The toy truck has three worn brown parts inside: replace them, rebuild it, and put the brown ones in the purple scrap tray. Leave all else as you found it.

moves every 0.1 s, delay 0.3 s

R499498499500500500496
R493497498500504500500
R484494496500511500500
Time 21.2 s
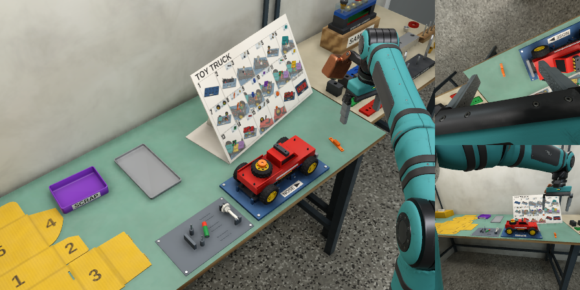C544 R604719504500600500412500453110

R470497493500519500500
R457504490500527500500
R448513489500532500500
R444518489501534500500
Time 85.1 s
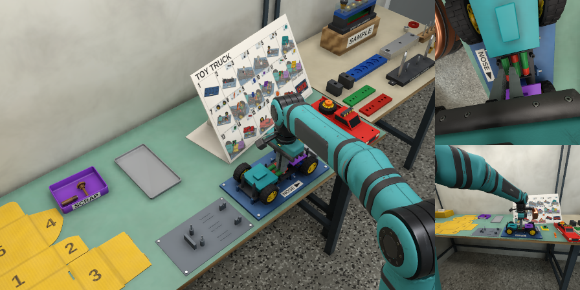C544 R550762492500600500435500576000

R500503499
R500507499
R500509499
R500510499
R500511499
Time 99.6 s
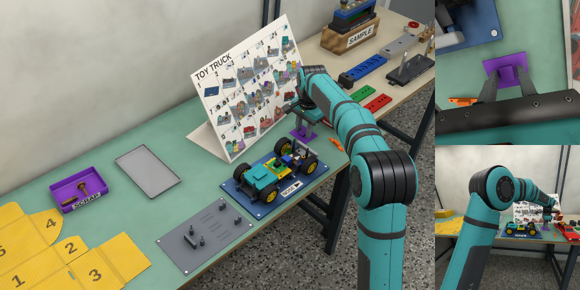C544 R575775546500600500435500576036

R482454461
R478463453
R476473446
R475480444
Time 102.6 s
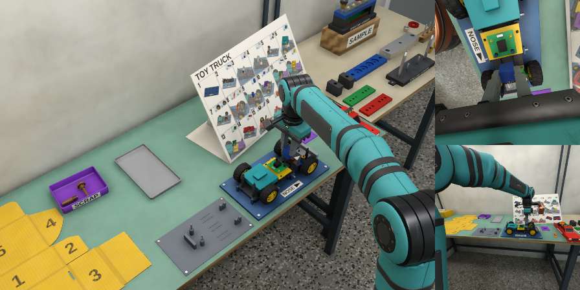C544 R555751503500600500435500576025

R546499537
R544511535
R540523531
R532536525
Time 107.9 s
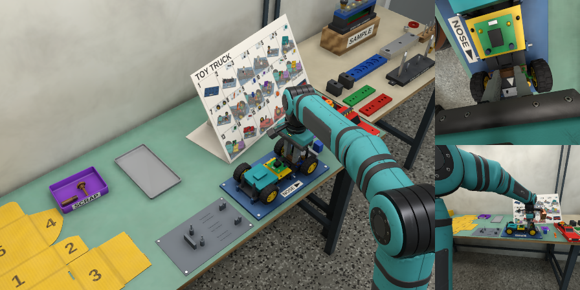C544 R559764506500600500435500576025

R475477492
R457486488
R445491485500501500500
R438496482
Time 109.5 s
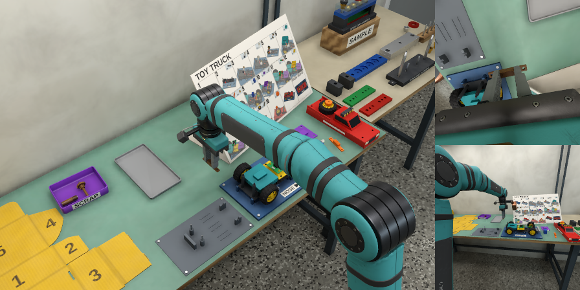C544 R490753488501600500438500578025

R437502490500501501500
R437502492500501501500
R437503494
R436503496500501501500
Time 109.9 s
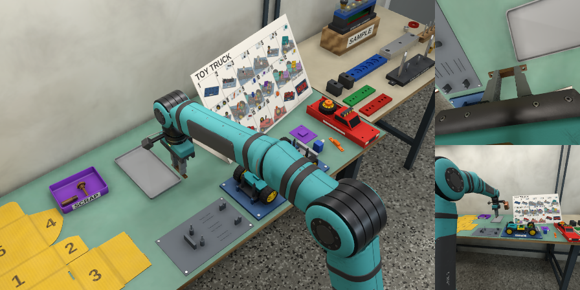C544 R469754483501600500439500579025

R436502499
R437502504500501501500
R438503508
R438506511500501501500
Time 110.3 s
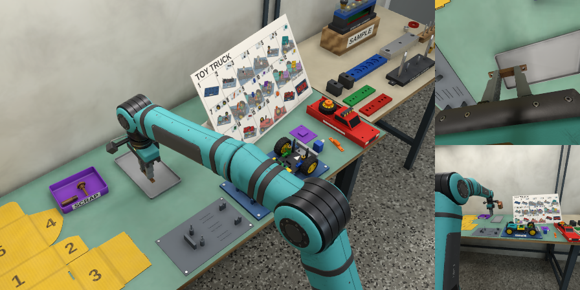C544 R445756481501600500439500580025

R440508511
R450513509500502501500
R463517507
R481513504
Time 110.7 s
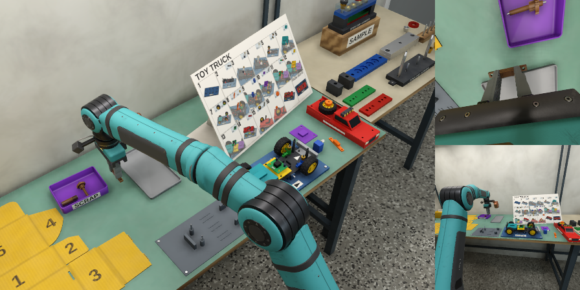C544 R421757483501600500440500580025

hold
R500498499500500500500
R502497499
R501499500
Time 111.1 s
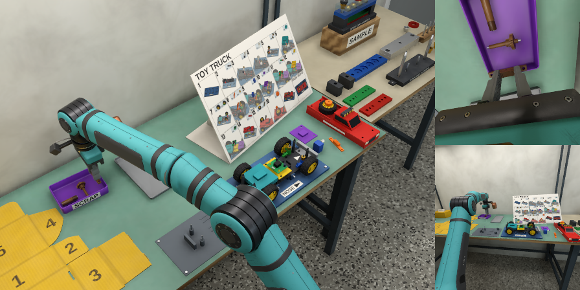C544 R406764486500600500442500581025

hold
hold
R502498500
R503497501
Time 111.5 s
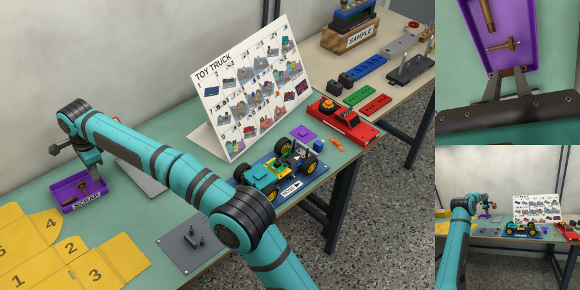C544 R405764486500600500442500581025

hold
hold
hold
R495503494500501500500
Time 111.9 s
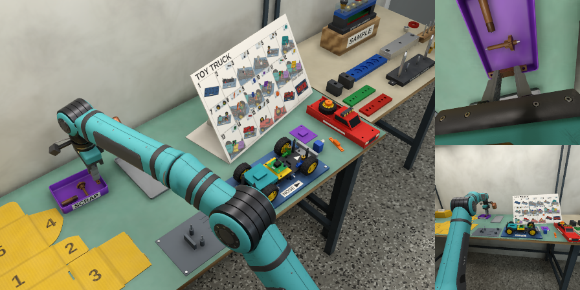C544 R406763487500600500442500581025

R490508490500502500500
R490516491
R496521496500501500500
R500521499
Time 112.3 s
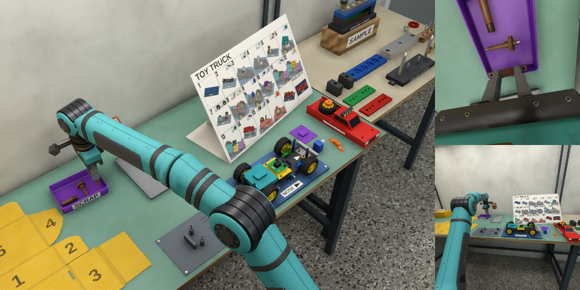C544 R405764486500600500442500582025

R502516500
R501508499
hold
hold
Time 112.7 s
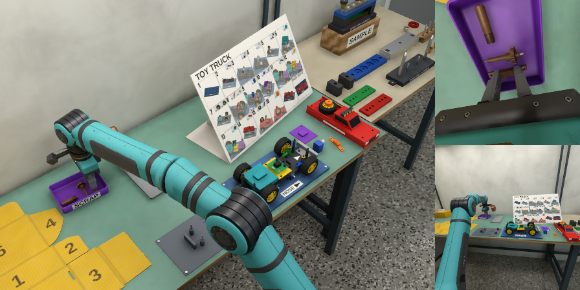C544 R403772484501600500443500582025

hold
R502498500500500500510
R502498500500500500507
hold
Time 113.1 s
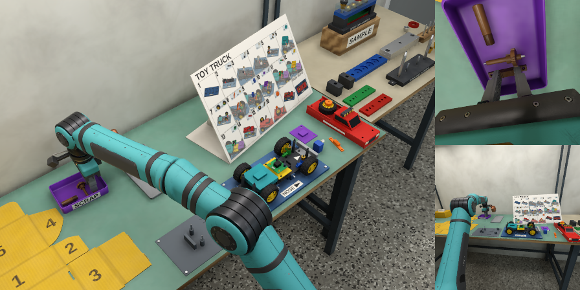C544 R403773484501600500443500582025

hold
R501497499
R501487499
R503476500
R513466501
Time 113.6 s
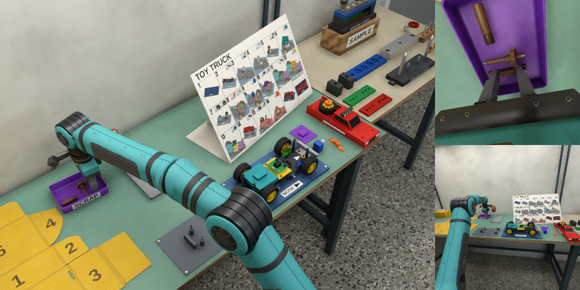C544 R403773484501600500443500582032

R527464502500501500506
R544468504
R555475505
R562483506500501500500
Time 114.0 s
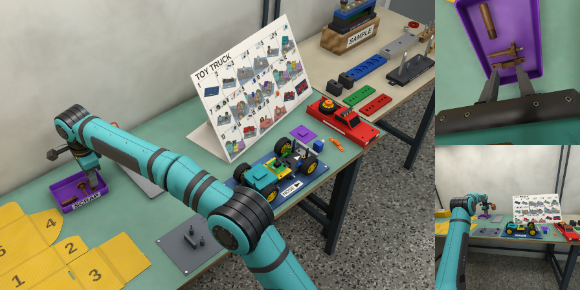C544 R407764485501600500444500583038

R564487506
R565489505500501500500
R565491505500501500500
R565492506
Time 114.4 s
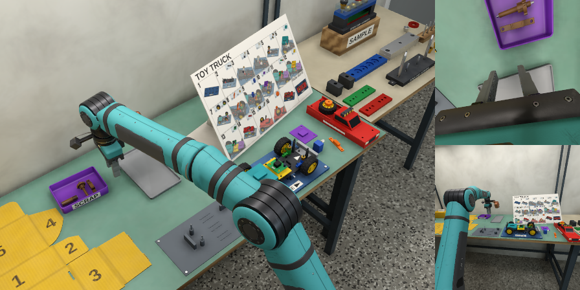C544 R425757486500600500445500583038

R565493506500501500500
R565493507501501500500
R565494507
R565494508500501499500
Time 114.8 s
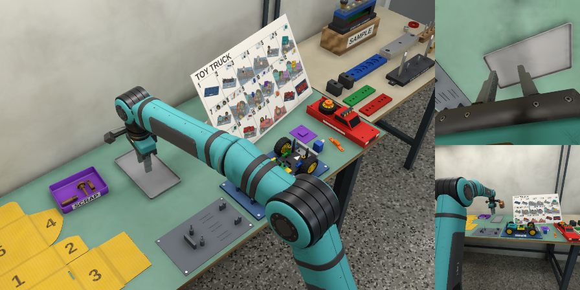C544 R449754489500600500445500584038

R565495509500501499500
R565495510500502499500
R565495510
R564495512500501500500
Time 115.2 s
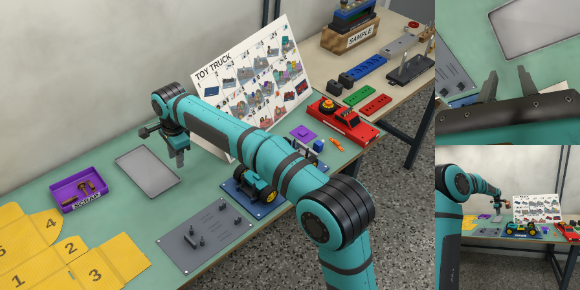C544 R475753492500600500447500585038

R563495513500501500500
R563494515
R563494515
R563494516500501499500
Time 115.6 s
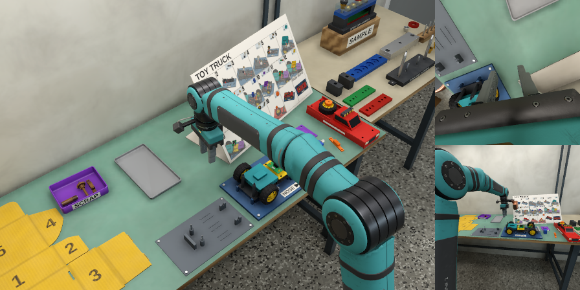C544 R499751496500600500448500586038

R563495517
R562496519500502499500
R562495520
R561494520501501500500
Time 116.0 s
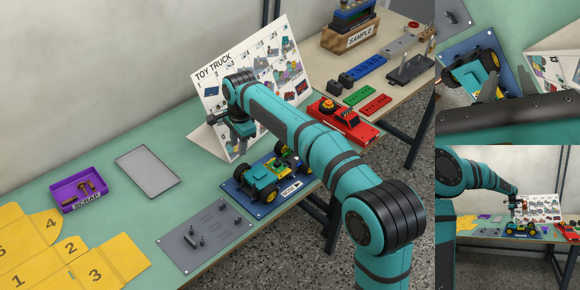C544 R519750501500600500449500586038

R561494521501501500500
R560494522
R560496523
R559497523500501499500
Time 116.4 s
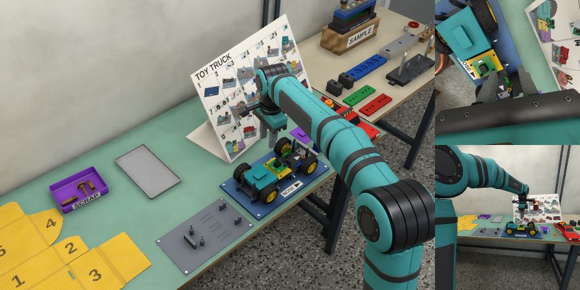C544 R542749509500600500450500587038

R559499523
R559501523
R559505523500501500500
R558511523
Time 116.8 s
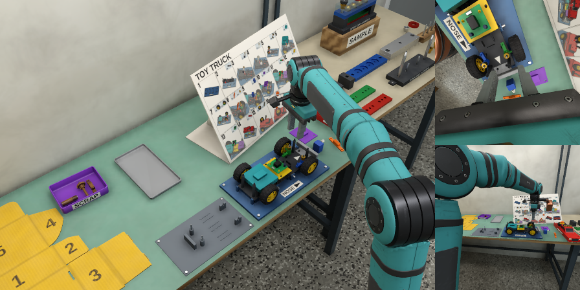C544 R567747519500600500452500588038

R556517522501501499500
R551527520501501499500
R544535516
R530540511500501500500
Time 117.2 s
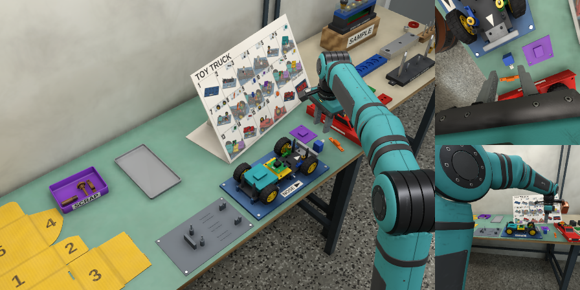C544 R586750527499600499452500588038

R517538506500501499500
R506524502
hold
R500500499
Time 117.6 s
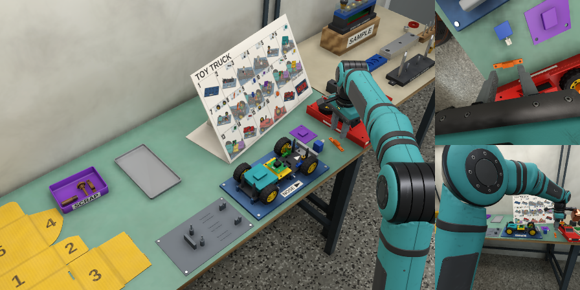C544 R601764533499600500453500589038

hold
hold
hold
hold
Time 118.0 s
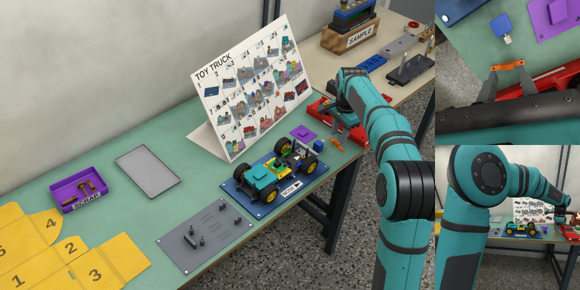C544 R602769533500600500454500589038

R499498498
R498498498
R498498498
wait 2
R499505499
R499512499
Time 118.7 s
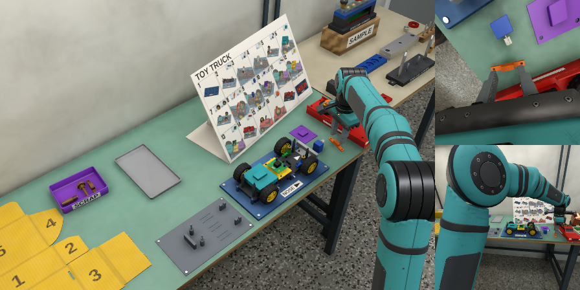C544 R602768533500600500454500589038

R499516499
R500513498
R500507498
hold
hold
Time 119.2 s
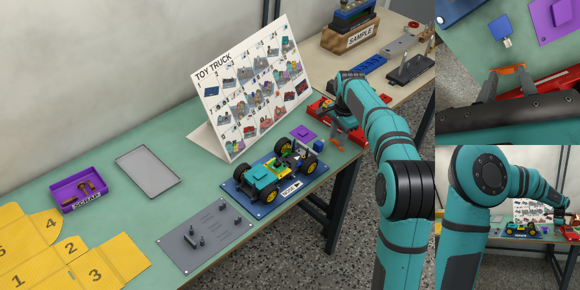C544 R602773533500600500454500589038

R500498499500500500480
hold
hold
hold
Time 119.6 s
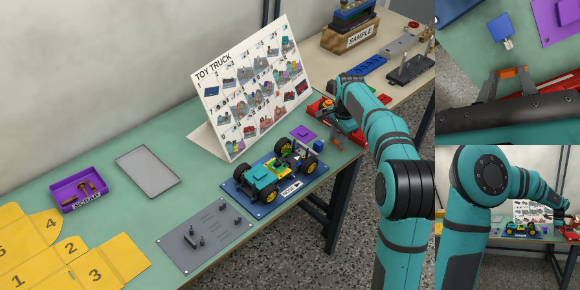C544 R602775533500600500454500589036

R499497499
R499489499501500500504
R497479498
R490466492500497500500
R480459486500495500500
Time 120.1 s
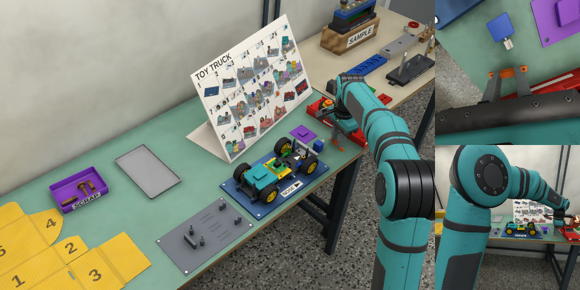C544 R602774533500600500454500589025

R468460478500494500500
R459467473500494500500
R454474470500494500500
R451478468500494501500
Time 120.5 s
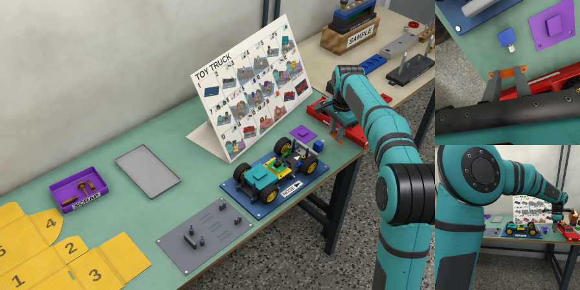C544 R597762530500600500450500587025

R451479468500494501500
R451480468500493501500
R451487468499493500500
R453495469499494500500
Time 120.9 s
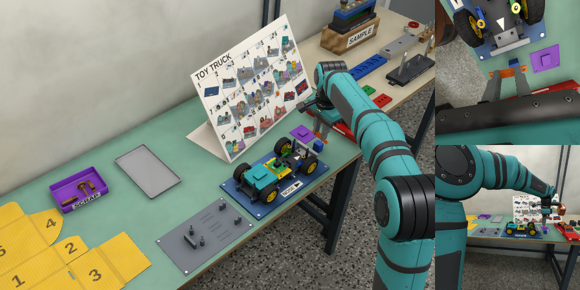C544 R578752518500600501443500582025

R464508476500495500500
R478519484500496501500
R490526492
R497526497
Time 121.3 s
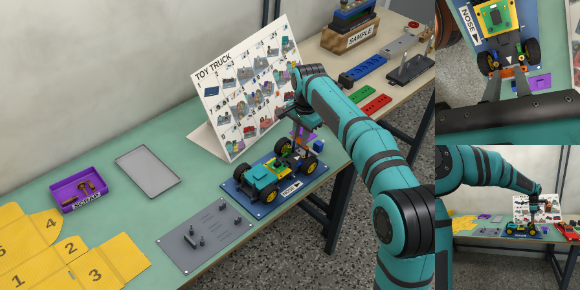C544 R561750507501600500437500577025

R499517499
hold
hold
hold
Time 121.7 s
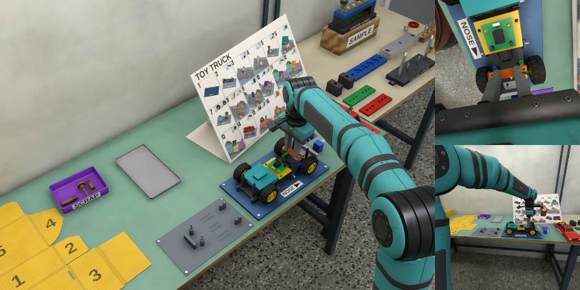C544 R558759505500600500435500576025

hold
R500503499500499500500
R500508499
R500512499
R500512499
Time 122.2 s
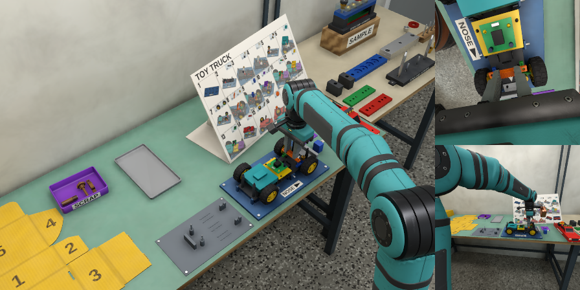C544 R558760505500600500435500576025

hold
R500502499
R500499499500500500500
hold
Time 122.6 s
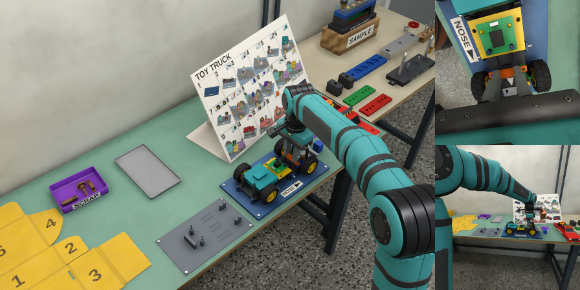C544 R558765505500600500434500576025

hold
R500498499500500500510
R500498499500500500507
R500497499
R500490499
R500480499
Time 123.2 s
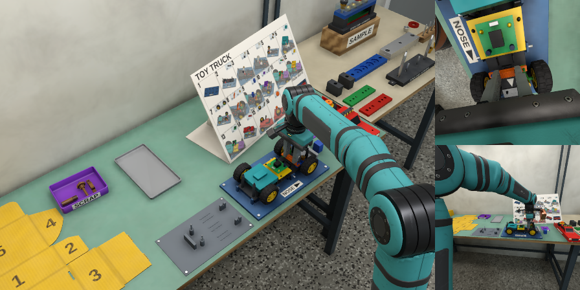C544 R558765505500600499434500576035

R503465501
R507456504500500500510
R518461513
R528476522
